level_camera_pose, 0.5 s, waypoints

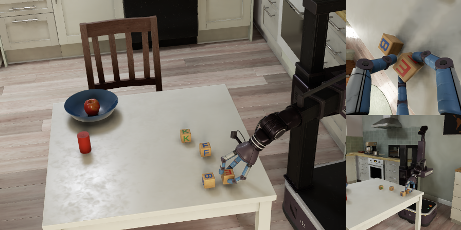R 136 1240 1523, -66 75 -9, 74 67 11, 37, tips 0 -22 146, 26 13 146, -26 11 146. Camera 1280, -3 54 84, 100 5 0
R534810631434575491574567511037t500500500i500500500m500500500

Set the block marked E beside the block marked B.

R534811631437577491576564512042t500497500i502501500m497501500
